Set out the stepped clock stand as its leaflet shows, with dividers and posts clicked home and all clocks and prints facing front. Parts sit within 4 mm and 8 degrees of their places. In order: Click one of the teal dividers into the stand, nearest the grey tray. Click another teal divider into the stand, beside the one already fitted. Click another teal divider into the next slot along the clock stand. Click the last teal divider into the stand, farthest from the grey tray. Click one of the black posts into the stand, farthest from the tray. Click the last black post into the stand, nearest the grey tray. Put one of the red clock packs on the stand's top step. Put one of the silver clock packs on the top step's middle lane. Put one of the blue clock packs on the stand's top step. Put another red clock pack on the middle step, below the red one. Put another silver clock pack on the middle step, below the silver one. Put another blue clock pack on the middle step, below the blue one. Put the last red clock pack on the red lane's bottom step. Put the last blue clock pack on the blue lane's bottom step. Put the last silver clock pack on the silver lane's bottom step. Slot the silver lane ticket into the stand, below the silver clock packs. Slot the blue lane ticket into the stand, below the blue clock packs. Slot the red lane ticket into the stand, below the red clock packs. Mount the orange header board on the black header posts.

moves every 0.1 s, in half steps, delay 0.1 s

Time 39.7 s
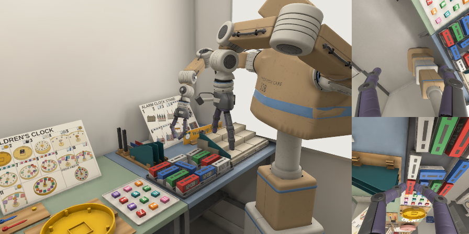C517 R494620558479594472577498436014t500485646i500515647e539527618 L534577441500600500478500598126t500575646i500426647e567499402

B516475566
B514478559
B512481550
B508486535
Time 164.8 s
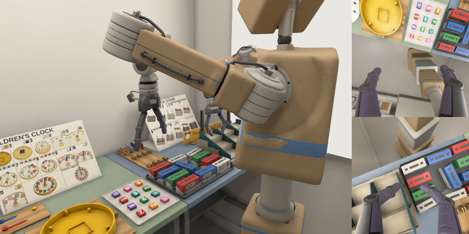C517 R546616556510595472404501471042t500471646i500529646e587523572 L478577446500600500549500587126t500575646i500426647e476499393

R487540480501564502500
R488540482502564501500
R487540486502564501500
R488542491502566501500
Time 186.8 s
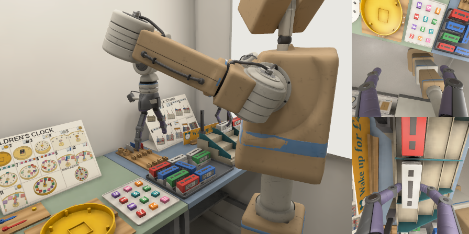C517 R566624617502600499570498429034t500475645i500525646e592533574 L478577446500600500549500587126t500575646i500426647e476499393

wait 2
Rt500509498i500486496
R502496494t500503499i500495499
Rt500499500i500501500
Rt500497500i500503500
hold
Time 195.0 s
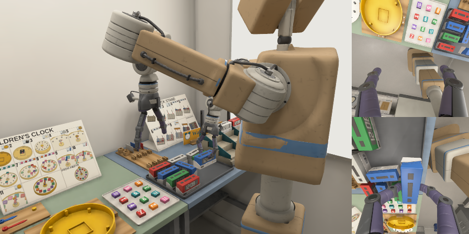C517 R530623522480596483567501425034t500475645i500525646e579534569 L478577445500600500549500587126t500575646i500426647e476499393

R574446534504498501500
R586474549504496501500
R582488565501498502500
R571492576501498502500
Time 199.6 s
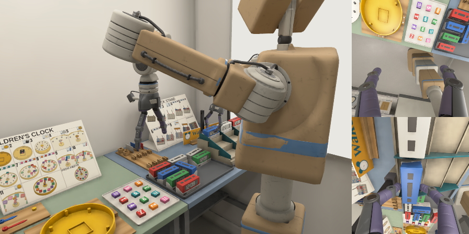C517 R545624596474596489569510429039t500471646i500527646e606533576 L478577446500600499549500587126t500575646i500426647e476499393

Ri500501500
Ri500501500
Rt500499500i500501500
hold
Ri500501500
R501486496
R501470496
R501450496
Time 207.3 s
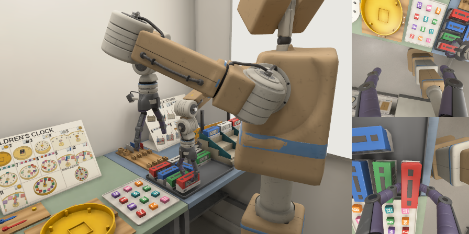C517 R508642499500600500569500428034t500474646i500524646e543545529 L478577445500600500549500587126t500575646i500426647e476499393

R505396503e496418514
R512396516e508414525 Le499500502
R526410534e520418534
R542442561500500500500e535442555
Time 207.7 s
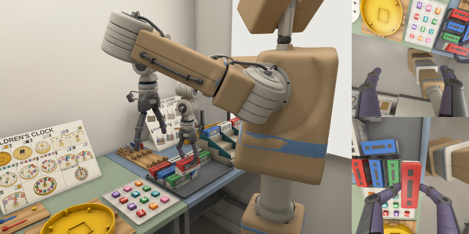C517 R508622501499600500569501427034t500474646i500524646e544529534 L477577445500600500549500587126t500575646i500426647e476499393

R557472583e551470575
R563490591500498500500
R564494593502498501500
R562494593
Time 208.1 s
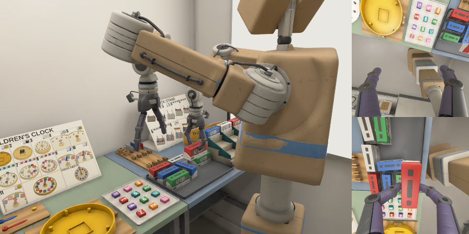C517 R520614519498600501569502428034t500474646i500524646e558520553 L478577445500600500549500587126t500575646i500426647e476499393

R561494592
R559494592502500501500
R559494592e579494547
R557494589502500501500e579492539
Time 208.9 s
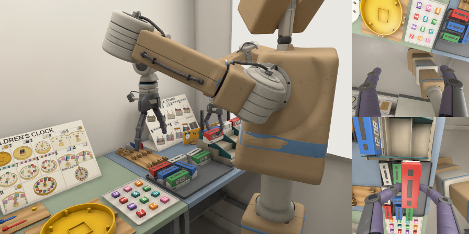C517 R546613560497600503570504428034t500474646i500524646e596519574 L478577446500600500549500587126t500575646i500426647e476499393

R570494580502500501500
R575492578504500501500
R580492575504500501500
R578492572
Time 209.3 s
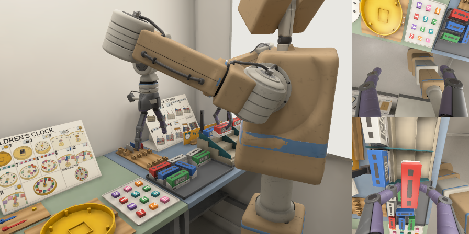C517 R561612578496600504570506428034t500474646i500524646e616523575 L478577446500600500549500587126t500575646i500426647e476499393

R576494572504498501500
R575494576
R574492579504500501500
R570492580
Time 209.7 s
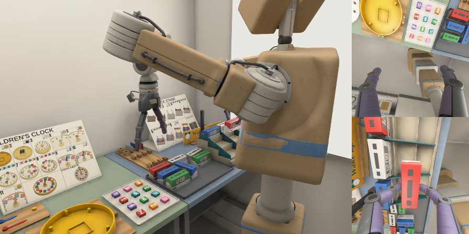C517 R576611593494600505570507429034t500474646i500524646e628526574 L478577446500600500549500587126t500575646i500426647e476499393

R569492584504500501500
R565490583
R562492580
R553500572504500501500
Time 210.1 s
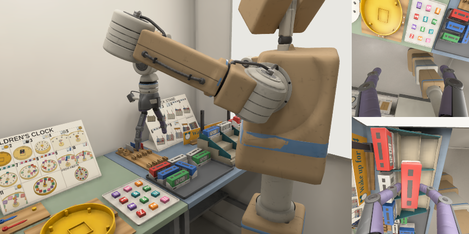C517 R593610614493600505570509429034t500474646i500524646e632528573 L478577446500600500549500587126t500575646i500426647e476499393

R542510559
R526520536
R508526510
R501516498
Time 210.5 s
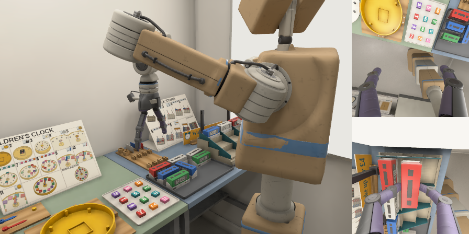C517 R601613625492600506570510429034t500474646i500524646e628528574 L478577446500600500549500587126t500575646i500426647e476499393

R499502496
hold
hold
hold
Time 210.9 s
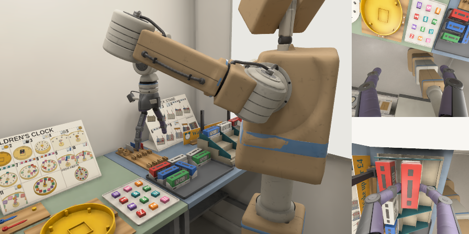C517 R601616625493599507570510429034t500474646i500524647e628529574 L478577446500600500549500587126t500575646i500426647e476499393

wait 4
R500494494
R498494491
hold
R501494496
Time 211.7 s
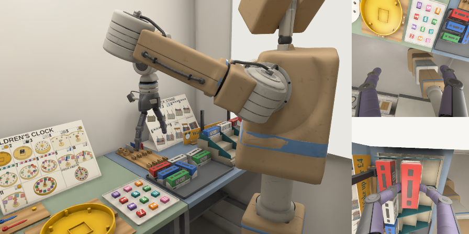C517 R600616624493599507570510429034t500474646i500524647e629529574 L478577446500600499549500587126t500575646i500426647e476499393

hold
hold
R501508496502500499500
R501526496
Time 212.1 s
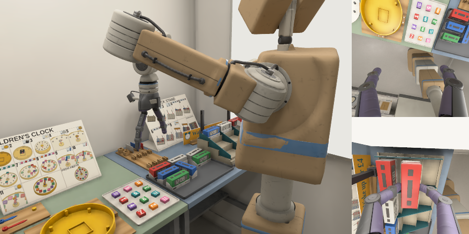C517 R600617625493599507570510429034t500474646i500524647e628529574 L478577446500600499549500587126t500575646i500426647e476499393

R501540496502500499500
R501550496
R499544496
R501528496
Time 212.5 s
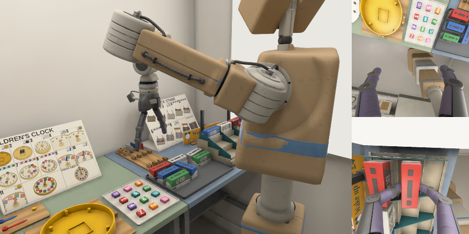C517 R600626625494599508570510429034t500474646i500524647e627532574 L478577446500600500549500587126t500575646i500426647e476499393

R501516496
R501512496
R501506496
hold
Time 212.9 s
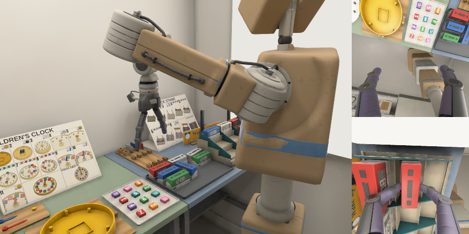C517 R600631625494599508570510429034t500474646i500524647e625534574 L478577446500600500549500587126t500575646i500426647e476499393

hold
Rt500509497i500488496
Rt500503499i500496499
Rt500499500i500501500
Rt500496500i500503500
Ri500503500
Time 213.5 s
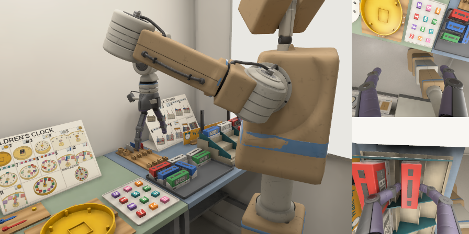C517 R600631625494599508570510429037t500472646i500526647e625534574 L478577446500600499549500587126t500575646i500426647e476499393

hold
Ri500503500
Ri500502500
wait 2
R501478496
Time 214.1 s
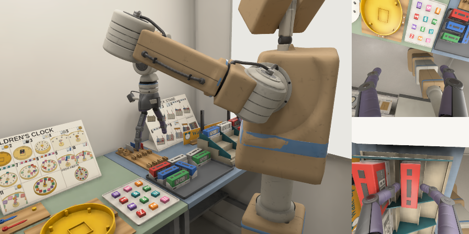C517 R600631625494599508570510429043t500470646i500529647e625534574 L478577446500600499549500587126t500575646i500426647e476499393

R502458494
R499442489t500501500
R499434479500504500500
R498452462499524498500
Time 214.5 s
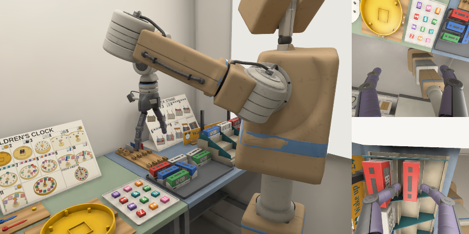C517 R600624624493599509570511429043t500470646i500530647e628532574 L478577446500600499549500587126t500575646i500426647e476499393

R496476445497548497500
R493492432496562499500
R491498423498564499500
R488500420496564499500
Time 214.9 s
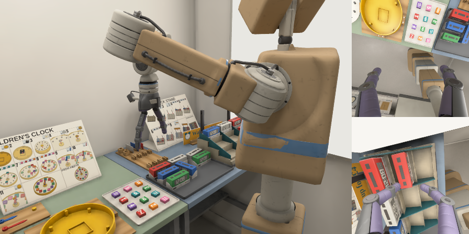C517 R598618612497600509540510409043t500470646i500530647e638532570 L478577446500600499549500587126t500575646i500426647e476499393

R483502423496564501500
R475502429496564501500
R470502434496564501500
R462500438496564501500
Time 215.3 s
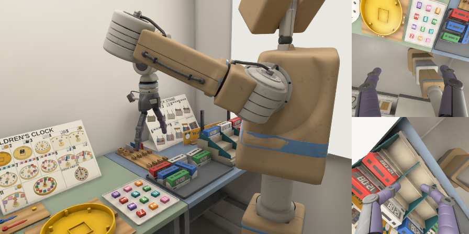C517 R594619597501600508494508401043t500470646i500530647e638532571 L478577446500600499549500587126t500575646i500426647e476499393

R458500441496564501500
R452500446498564501500
R447502451498566501500
R444500454497564503500
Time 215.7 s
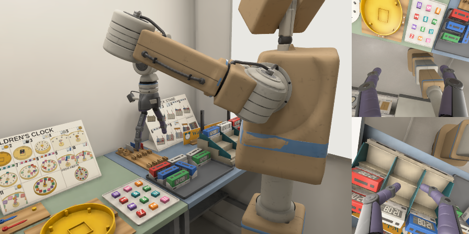C517 R584620585504600506448507415043t500470646i500530647e628531574 L478577446500600499549500587126t500575646i500426647e476499393

R441500458497564503500e437490512 Le501500504
R436500459497564503500
R431500463499564504500
R429500465499564502500
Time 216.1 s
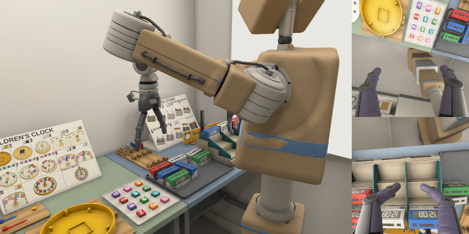C517 R573620578504600502418505443043t500470646i500530647e618529576 L478577446500600499549500587126t500575646i500426647e476499393

R423500470499564502500
R417500476499564504500e419494495
R413500483499564504500e414490488
R407498492501564504500e413496483
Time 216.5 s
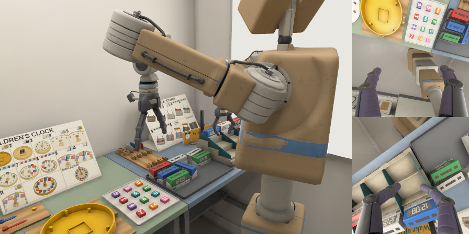C517 R553621571503600500400503493043t500470646i500530647e596528575 L478577446500600499549500587126t500575646i500426647e476499393

R403500499501564502500
R398500502501562502500
R398502504503560505500
R412510504503554503500
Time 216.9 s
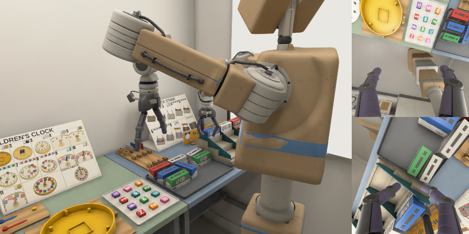C517 R531622572502600499408502540043t500470646i500530647e577531568 L478577446500600499549500587126t500575646i500426647e476499393

R429524504503546503500
R458544503503528503500
R482558499
R498554499
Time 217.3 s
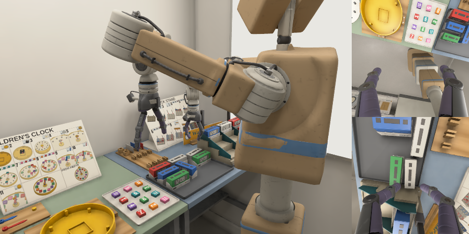C517 R517630573501600499423501564043t500471646i500530647e564538559 L478577445500600500549500587126t500575646i500426647e476499393

R504540499
R504518499
hold
hold
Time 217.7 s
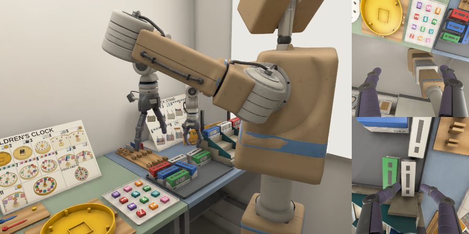C517 R517637573500600500423500564043t500471646i500530647e563542558 L478577446500600500549500587126t500575646i500426647e476499393

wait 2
R503498497
hold
R503496497
hold
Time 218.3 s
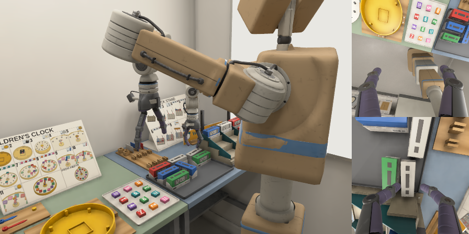C517 R517637573500600500423500564043t500471646i500530647e563542558 L478577446500600500549500587126t500575646i500426647e476499393

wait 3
R505498497
hold
hold
R505496497
hold
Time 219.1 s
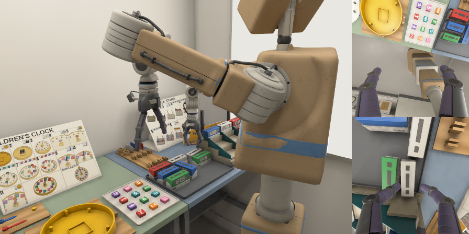C517 R517638573500600500423500564043t500471646i500530647e564542558 L478577446500600500549500587126t500575646i500426647e476499393

hold
R506510493
R508522492500498500500
R506522493
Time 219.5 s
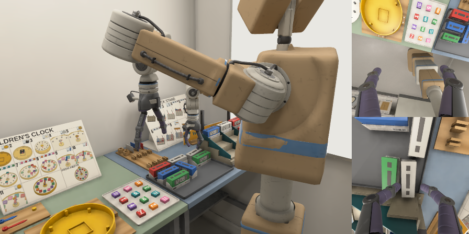C517 R518640573500600500423500563043t500471646i500530647e564544558 L478577445500600500549500587126t500575646i500426647e476499393

R505516495
R503512497
R503512497
R502508499
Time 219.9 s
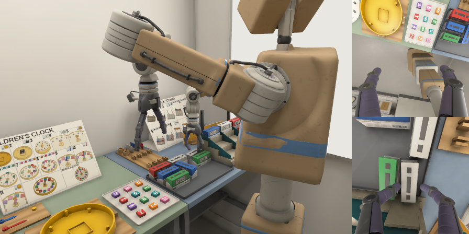C517 R518644572500600500422500563043t500471646i500530647e563546557 L478577446500600500549500587126t500575646i500426647e476499393

R501506498
R500506500t500499501
R500508500
R499510502t500499501
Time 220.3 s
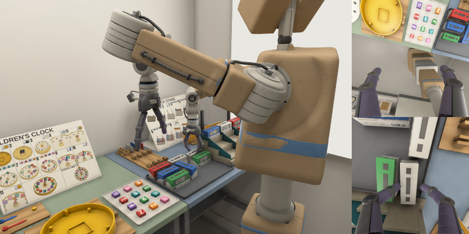C517 R518645573500600500422500563043t500470646i500530647e561548555 L478577445500600500549500587126t500575646i500426647e476499393

R500508500
hold
R503496497
hold
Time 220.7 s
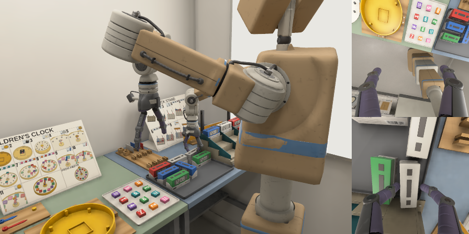C517 R517647573500600500422500563043t500470646i500530647e560550553 L478577446500600499549500587126t500575646i500426647e476499393

hold
Rt500501500i500495500
hold
Ri500495500
Ri500495500
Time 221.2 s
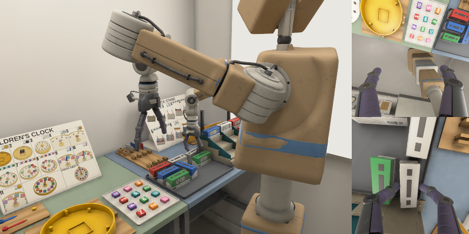C517 R517647573500600500422500563039t500470647i500525647e560550553 L478577445500600500549500587126t500575646i500426647e476499393

Ri500495500
Ri500495500
Rt500504499i500497499
Rt500509498i500491497
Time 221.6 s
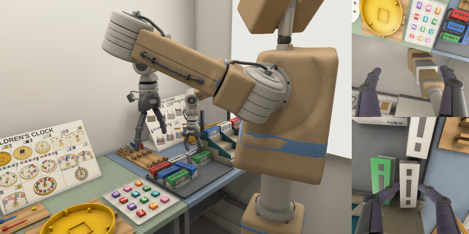C517 R517647573500600500422500563037t500469647i500522647e560550553 L478577445500600500549500587126t500575646i500426647e476499393

Rt500514496i500485494
Rt500514496i500482494
Rt500514496
Ri500482494
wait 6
R505482495
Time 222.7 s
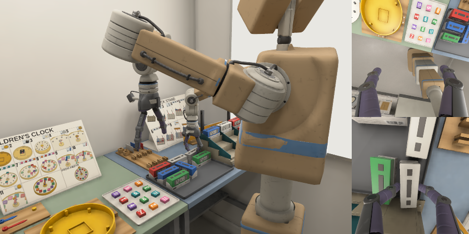C517 R517647573500600500422500563034t500472646i500522646e560550553 L478577446500600500549500587126t500575646i500426647e476499393

R505468495
R507450498
R505434497e509454519
R505416495e509442521
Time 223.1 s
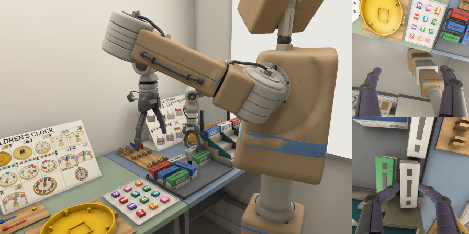C517 R517640574500600501422499563034t500472646i500522646e563542558 L478577446500600500549500587126t500575646i500426647e476499393

R505400495
R503392497
R507396498498496499500e507430506
R524410496499482498500e518426509
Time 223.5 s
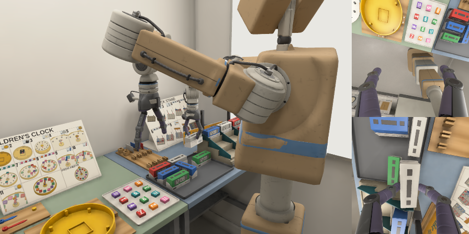C517 R517622574499600501422499563034t500472646i500522646e567532562 L478577446500600499549500587126t500575646i500426647e476499393

R545432495499468498500e531440514
R562460493499452498500
R569480495499442496500
R573492498499438496500
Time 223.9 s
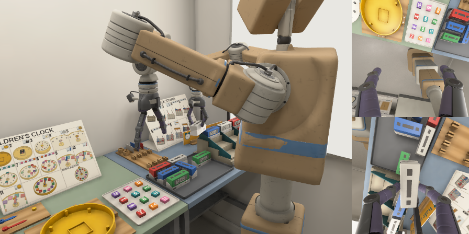C517 R527607573500600500408500539034t500472646i500522646e579518568 L478577445500600500549500587126t500575646i500426647e476499393

R573494498499436496500
R570494502499436496500
R565492505499438498500
R562492508499440498500e545490510
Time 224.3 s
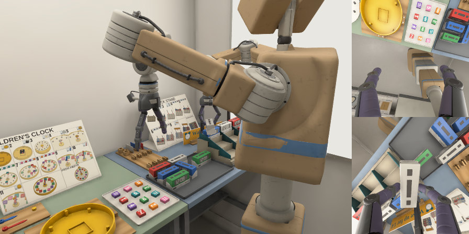C517 R542606574502600501400502491034t500472646i500522646e592516572 L478577446500600500549500587126t500575646i500426647e476499393

R559492511501438496500e540488506
R556492515501436496500
R554494516501438496500
R551494520501438496500
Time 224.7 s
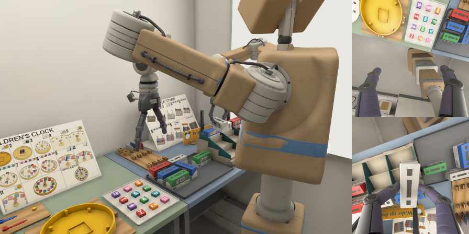C517 R555606577503600502415504447034t500472646i500522646e603515574 L478577446500600500549500587126t500575646i500426647e476499393

R546492520502438499500
R546492522502438499500
R543492524502436499500
R540492523502436499500
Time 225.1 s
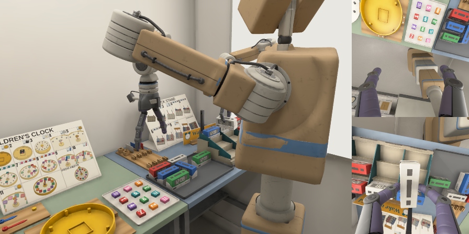C517 R565605583502600505449505414034t500472646i500522646e614517575 L478577446500600500549500587126t500575646i500426647e476499393

R537492524504438499500
R534492528504438499500
R532492529504436499500
R527494530502436499500
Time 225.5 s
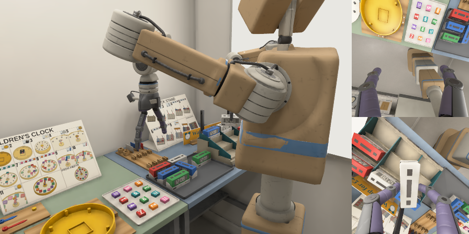C517 R571604588500600507488507401034t500472646i500522646e621519574 L478577446500600500549500587126t500575646i500426647e476499393

R522494533502438499500
R520494532504438501500
R517494531504436501500
R515498529504436501500
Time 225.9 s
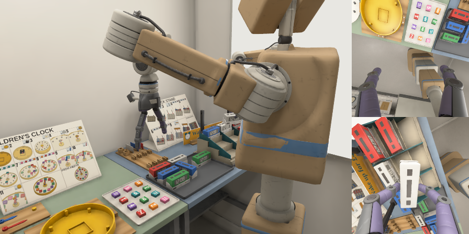C517 R577604597495600508540509409034t500472646i500522646e628522573 L478577446500600500549500587126t500575646i500426647e476499393

R512506524504442501500
R509526519504462501500
R507546514502484501500
R504548507e488518505
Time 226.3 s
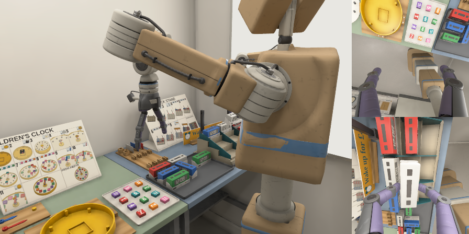C517 R579607602492599507568510427034t500472646i500522646e630524573 L478577446500600500549500587126t500575646i500426647e476499393

R502534501e491518504
R501518496502500501500
hold
hold
